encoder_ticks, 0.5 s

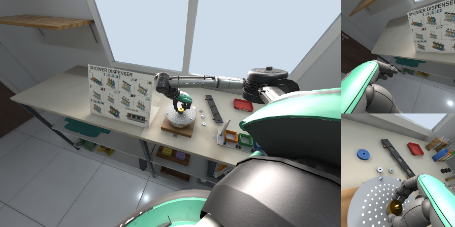R joints 72 58 -84 106 55 -113 142, 432 -335 121, 1 0 -100, -12 -99 0, 27, tips 15 25 124, 24 66 125, 6 67 126, -10 40 66, -21 39 60. L joints 89 66 -52 132 79 -100 60, 380 196 391, 0 0 -100, -100 0 0, 96, tips 15 12 123, 21 -106 124, 4 -106 125, -13 -107 122, -28 -104 102. Torso joints 357. Base. Head -32 45. Camera 82 -43 555, 58 -37 -72, -53 -85 2
2870,2703,1093,3250,2671,764,3665,27,15,25,124,24,66,125,6,67,126,-10,40,66,-21,39,60,3058,2798,1454,3555,2945,905,2735,96,15,12,123,21,-106,124,4,-106,125,-13,-107,122,-28,-104,102,357,0,0,2048,1685,2560

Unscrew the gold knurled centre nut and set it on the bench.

2872,2709,1090,3259,2663,771,3650,8,16,41,120,23,57,123,6,58,122,-10,40,62,-20,40,56,3057,2799,1455,3556,2946,906,2734,96,15,12,123,21,-106,124,4,-106,125,-13,-107,122,-28,-104,102,357,0,0,2048,1685,2559
